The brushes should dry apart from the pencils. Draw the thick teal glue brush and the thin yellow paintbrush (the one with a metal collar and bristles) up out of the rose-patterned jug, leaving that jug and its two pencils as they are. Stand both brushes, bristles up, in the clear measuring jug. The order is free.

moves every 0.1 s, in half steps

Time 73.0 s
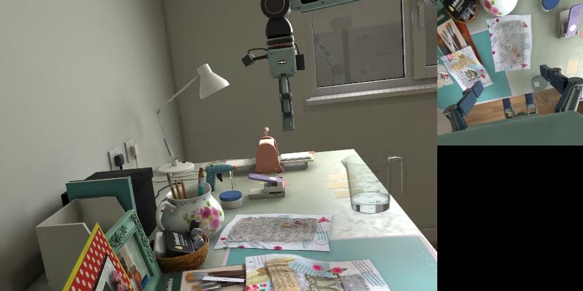C512 R537550496501600500514500599138e622482474

R500500500500500500480
R494502499500500502500
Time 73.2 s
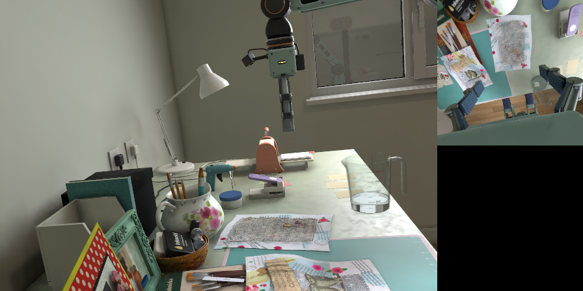C512 R537550496500600500514500599131e622482474

R486502500501500506463
R471506503504500515500
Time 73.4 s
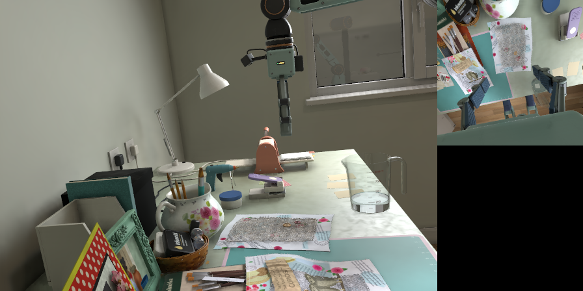C512 R535550496497600501514500599105e622482474

R455510505505502523467
R443514507507502527500
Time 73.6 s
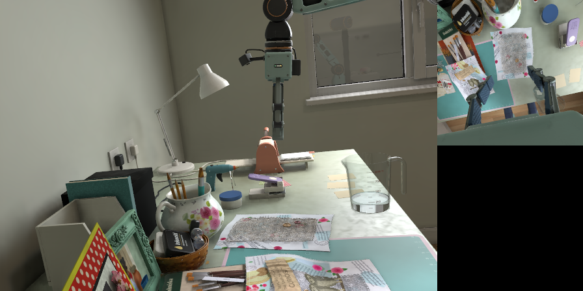C512 R529552497488599503515499599085e623482474

R435514508508502531469
R431514508508502535500
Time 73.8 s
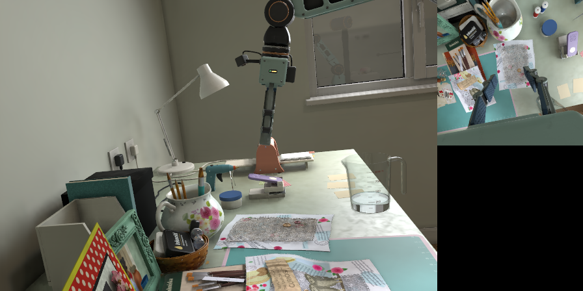C512 R522553498476597506516497599066e624481473

R429514508508500537468
R429516508510500535500
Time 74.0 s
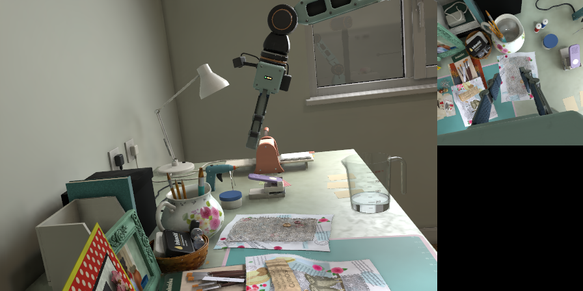C512 R514555499464593509516497599045e624481472

R429514508510502535484
R431514508508502535500
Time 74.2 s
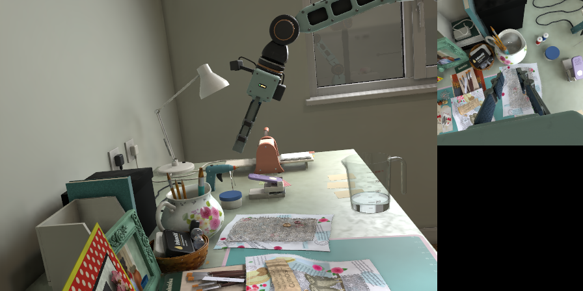C512 R506557499452587513518495598036e624481472

R431514508508502535500
R435514506508502533500
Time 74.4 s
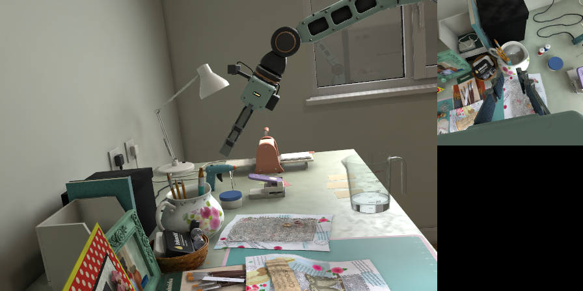C512 R498558500442580516519495598036e623481471

R441514507508502531500
R453510506507502525500
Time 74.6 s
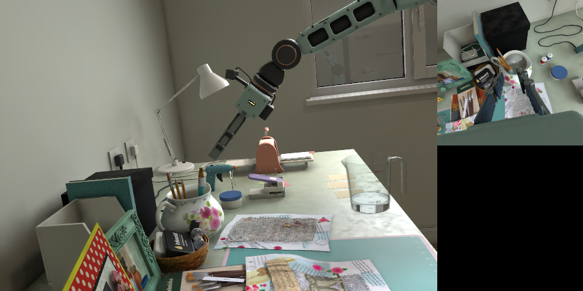C512 R492560501434573518520494598036e621482470

R469506502504500517500
R484502502503500510500
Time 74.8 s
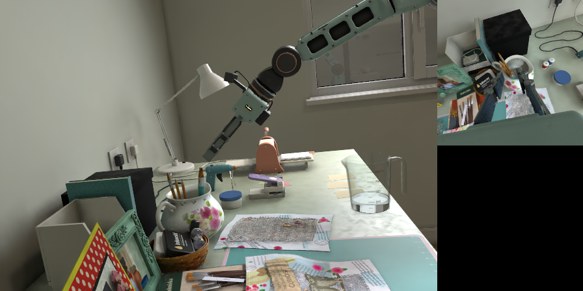C512 R490560501430569519521494598036e620483470

R494500501502500504500
hold
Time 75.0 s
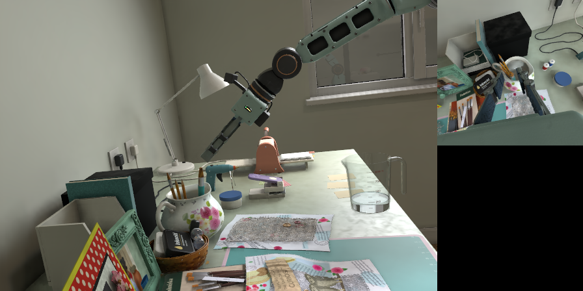C512 R489560501430568519521494598036e620483470

hold
R500502502
R494512503
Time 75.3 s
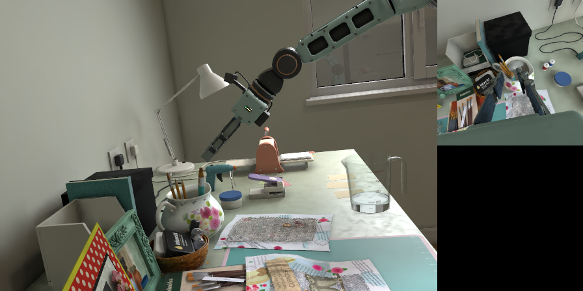C512 R489560501430568519521494598036e619483470

R485526504
R477542503
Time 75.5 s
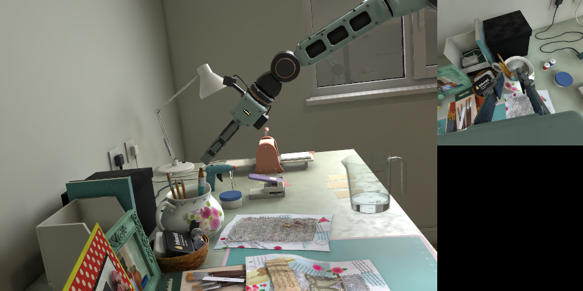C512 R488563502430568519521494598036e618485470

R471554505
R473550505
